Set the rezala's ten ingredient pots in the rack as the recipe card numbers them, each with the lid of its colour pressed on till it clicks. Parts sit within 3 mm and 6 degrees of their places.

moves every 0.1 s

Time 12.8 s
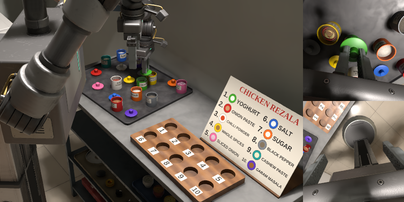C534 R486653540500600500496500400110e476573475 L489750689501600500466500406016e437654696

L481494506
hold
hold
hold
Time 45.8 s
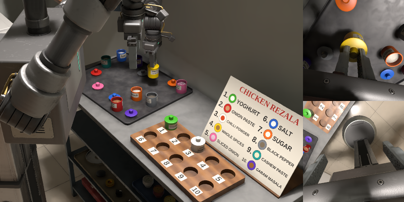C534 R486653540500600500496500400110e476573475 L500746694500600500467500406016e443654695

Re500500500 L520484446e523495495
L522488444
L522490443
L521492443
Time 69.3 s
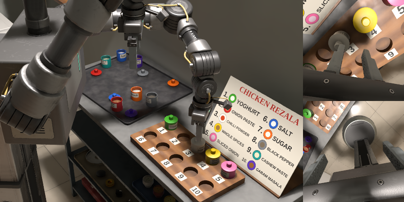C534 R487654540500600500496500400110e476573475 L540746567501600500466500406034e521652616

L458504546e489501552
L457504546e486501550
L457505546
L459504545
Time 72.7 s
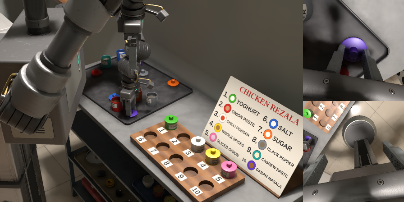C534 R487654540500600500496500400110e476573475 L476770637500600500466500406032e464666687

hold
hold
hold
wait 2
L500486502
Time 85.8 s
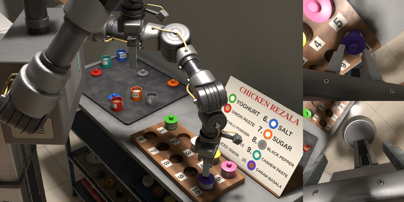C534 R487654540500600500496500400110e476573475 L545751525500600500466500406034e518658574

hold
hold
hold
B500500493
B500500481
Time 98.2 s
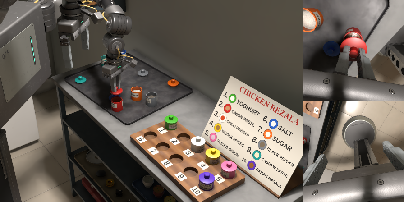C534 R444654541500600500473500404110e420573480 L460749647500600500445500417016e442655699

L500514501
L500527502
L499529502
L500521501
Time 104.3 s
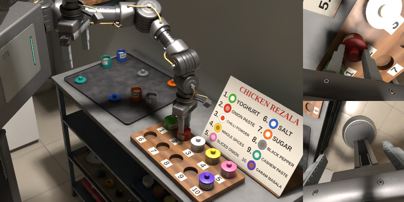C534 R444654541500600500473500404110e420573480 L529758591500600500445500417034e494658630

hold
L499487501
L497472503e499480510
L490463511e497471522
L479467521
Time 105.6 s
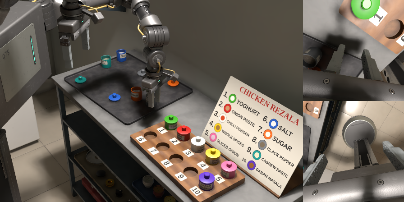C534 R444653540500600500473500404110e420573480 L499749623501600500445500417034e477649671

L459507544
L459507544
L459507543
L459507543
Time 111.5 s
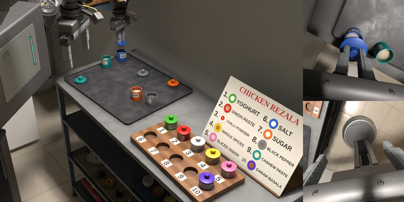C534 R444654541500600500473500404110e420573480 L458750760500600500445500417016e433658703

L499530500
L499521499
L499514500
L499513499
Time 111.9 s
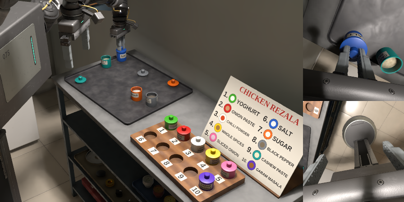C534 R444654541500600500473500404110e420573480 L458760760500600500445500417016e433662702

L500512499
L500515499
hold
L500513499499501501500
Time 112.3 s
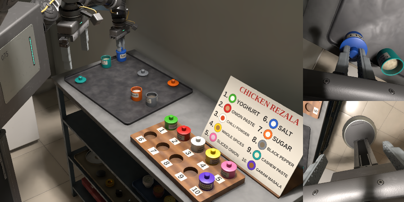C534 R444654539500600501473501404110e420573480 L458760760501600501445501416016e433663702

L501506499
L501496499
L501484500
L500473500
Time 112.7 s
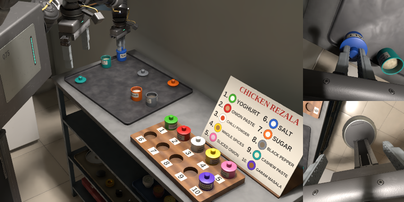C534 R445654541500600500473500404110e420574480 L458759760500600500444500417016e433661703

L498476498
L498487497
hold
hold
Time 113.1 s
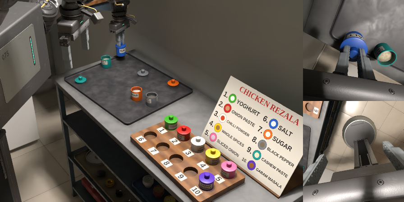C534 R444654540500600500473500404110e420573480 L457752759500600500444500417016e432659703

hold
hold
hold
hold
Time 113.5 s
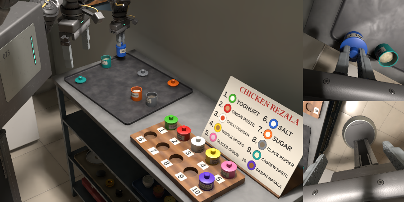C534 R444654541500600500473500404110e420573480 L458753760500600500444500417016e432659703

hold
hold
hold
hold
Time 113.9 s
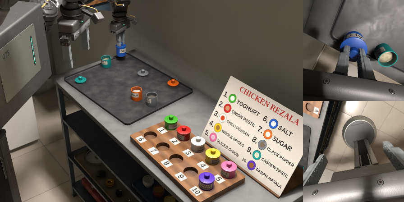C534 R444654541500600500473500404110e420573480 L458753760500600500444500417016e432659703

hold
hold
L502491488
L506484475
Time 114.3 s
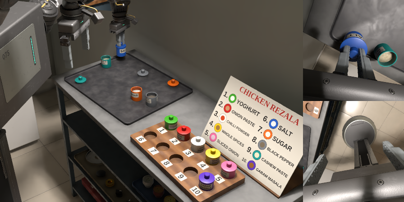C534 R444654541500600500473500404110e420573480 L458752759500600500445500417016e431658703

L509481457
L511484446
L513488439
L514492437
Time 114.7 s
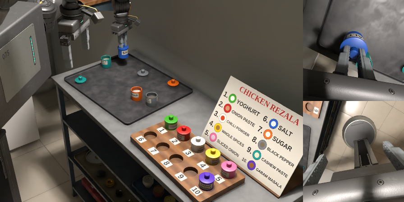C534 R444654541500600500473500404110e420573480 L462746741500600501444501417016e417650707

L515495437
L515497437e494502500
L514498437e500503499
L513499436e506505500
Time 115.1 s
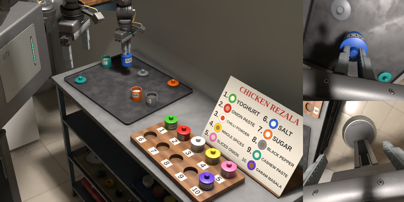C534 R445654541500600500473500404110e420574480 L468744717500600501444501417016e413650708

L513499437
L514499437
L515500437
L515500438
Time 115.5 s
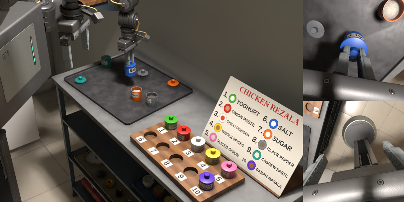C534 R444654541500600500473500404110e420573480 L473744693500600501444501417016e420651707

L514500438
L513500438
L513500438
L514500438
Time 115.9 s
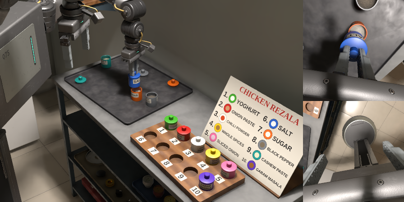C534 R444654541500600500473500404110e420573480 L479744669500600501444501417016e434654703

L514500438
L514500437
L514500437e552506468
L514499438e554497462
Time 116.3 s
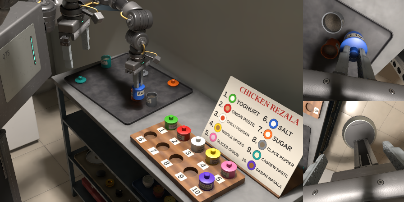C534 R444654541500600500473500404110e420573480 L484744645500600500444500417016e454657693

L514499438e554489457
L514499439e552486452
L514500439e549489447
L514501439e543494446
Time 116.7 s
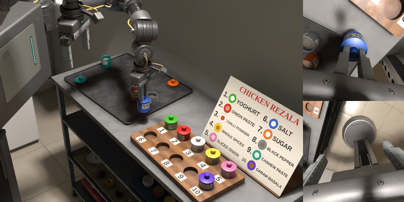C534 R444654541500600500473500404110e420573480 L490744621500600501444501417016e474653674

L513501438e539492443
L513502440e534492442
L512503449
L508505461
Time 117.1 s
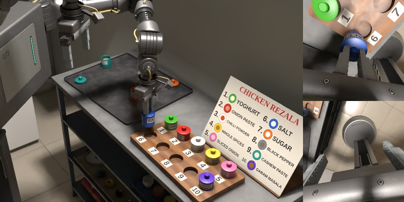C534 R444654540500600500473500404110e420573480 L495745599500600501444501417016e488651653

L504503478
hold
hold
L500500501
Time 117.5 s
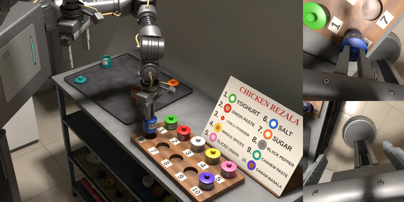C534 R444654541500600500473500404110e420573480 L497746593500600500444500417016e490652647

hold
hold
hold
L500499500
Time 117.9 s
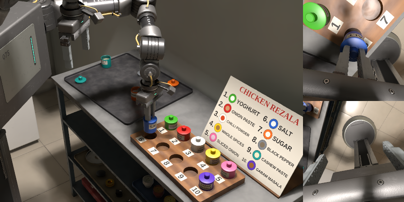C534 R444654540500600500473500404110e420573480 L497746593500600500444500417016e490652647

hold
L500507501
L500518502
L500524502
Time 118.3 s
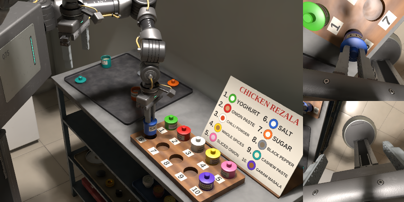C534 R444654540500600500473500404110e420573480 L497751594500600500444500417016e490654647

L500523501
L500518500
L499514500
L500508500
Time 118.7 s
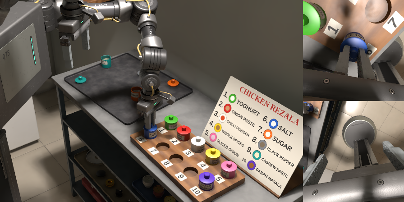C534 R444654541500600500473500404110e420573480 L497758594500600500444500417016e490659647

hold
hold
L500500500500500500518
hold
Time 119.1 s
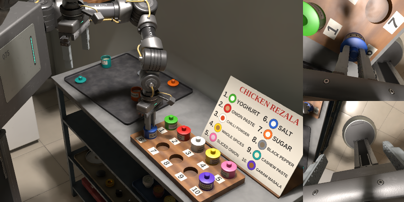C534 R444654540500600500473500404110e420573480 L497758594500600500444500417025e490660647

hold
hold
hold
hold
L500486501
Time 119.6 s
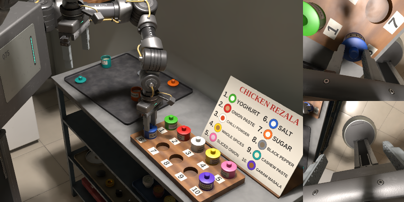C534 R444654541500600500473500404110e420573480 L497758594500600500444500417034e490660647

L501472505
L505464518e493474521
L508468534e487474533
L511481548
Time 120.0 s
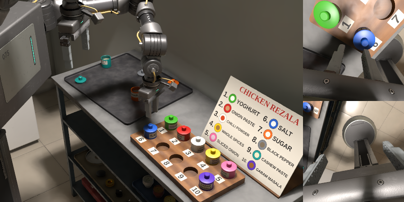C534 R444654540500600500473500404110e420573480 L499745602501600500444500417034e487651654

L513495555
L515504558
L515505558
L515505558
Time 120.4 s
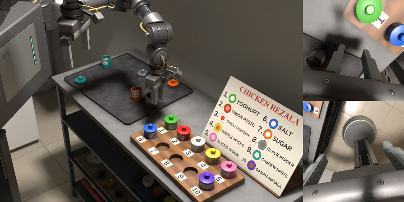C534 R445654541500600500473500404110e420573480 L504746625500600500444500417034e478651670

L514505557e477499529
L514505557500499500500
L515505557
L515505558
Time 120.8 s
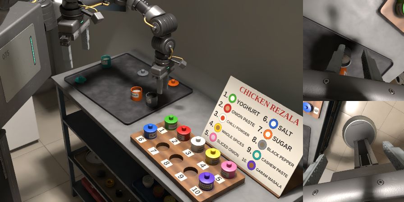C534 R444654541500600500473500404110e420573480 L510748647500600499445499417034e469651680

L515506558
L515506558
L514505557e493501507
L515505558e498499502
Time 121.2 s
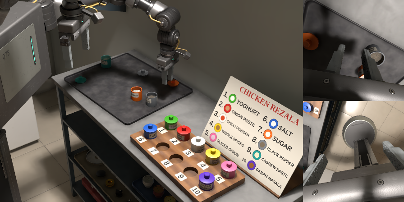C534 R444654541500600500473500404110e420573480 L515751670499600499445499417034e464652684

L515506557e503501498
L515507557e507507494
L514509555
L512510546
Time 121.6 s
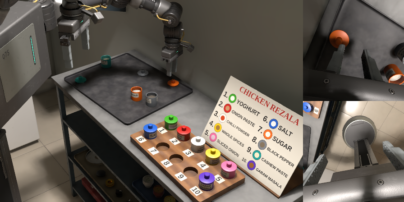C534 R444654541500600500473500404110e420573480 L521754691500600499445499417034e466654682

L509510534
L505507518
L502503507
hold
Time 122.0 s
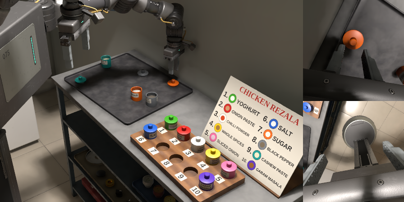C534 R445654541500600500473500404110e420573480 L523756698500600499445499417034e470659678

hold
hold
L500515500
L500530500
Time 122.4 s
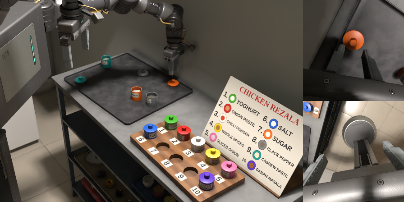C534 R444654541500600500473500404110e420573480 L523759698500600500445500416034e470660678

L499535500
L500529499
L500519500
L499512499
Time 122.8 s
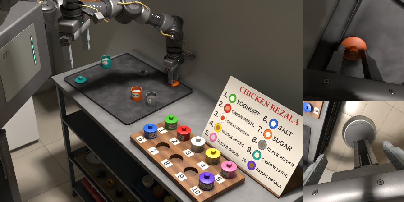C534 R445654541500600500473500404110e420573480 L523770698500600500445499417034e473668673

L500505500
hold
hold
hold
L499500500500500500466
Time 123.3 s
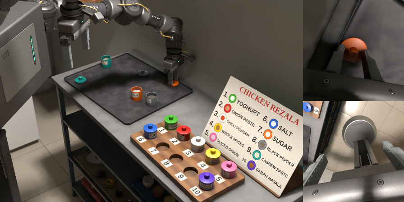C534 R444654541500600500473500404110e420573480 L523771698500600500445500417034e473670673

hold
hold
hold
hold
hold
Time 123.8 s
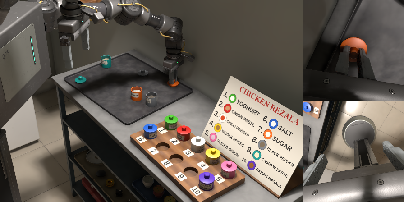C534 R444654541500600500473500404110e420573480 L522771698500600500445500417016e473670673

L490494493
L479489485
L468482477
L461478472
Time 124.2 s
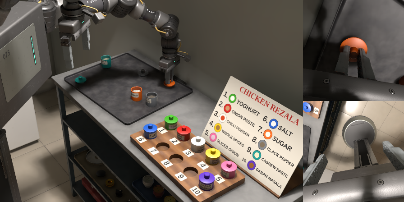C534 R445654541500600500473500404110e420573480 L516767693500600500445500416016e465663683

L458476470
L458477469
L458478469
L457479469
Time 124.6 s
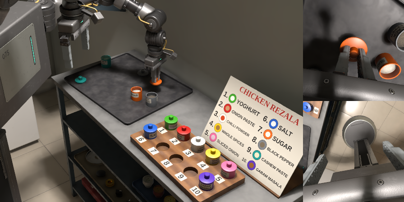C534 R444654541500600500473500404110e420573480 L500758682501600500445501417016e450656695

L457479470
L458479470
L465482475
L473486480
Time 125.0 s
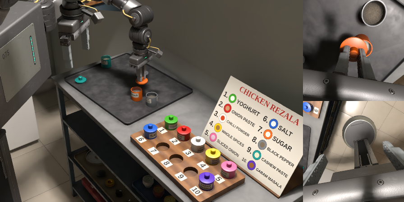C534 R444654541500600500473500404110e420573480 L485750671501600500445501417016e439654700

L484492489500500501500
hold
L499500499
hold
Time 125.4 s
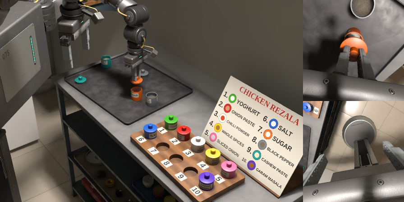C534 R444654541500600500473500404110e420573480 L481748668500600500445500417016e437654701

hold
L499515500
L498529501
L498531501
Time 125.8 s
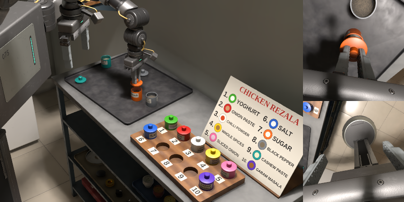C534 R444654540500600500473500404110e420573480 L481754668500600500445500417016e439655701

L500522501
L500515500
L499513500
L499512500
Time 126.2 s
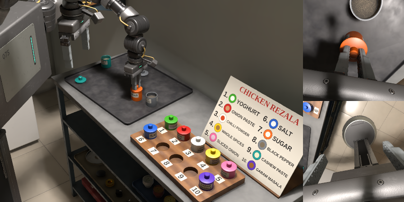C534 R444654540500600500473500404110e420573480 L481760668500600500445500417016e441656700

L500515500
L500516500
L500514500
L499507501
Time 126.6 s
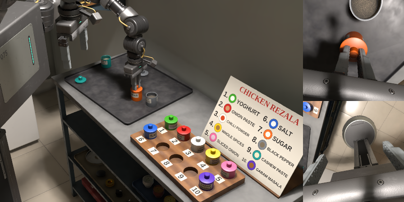C534 R443654540500600500473500404110e420573480 L481760668501600501445501417016e442656699

L499497501
L499485500
L500475500
L499477499
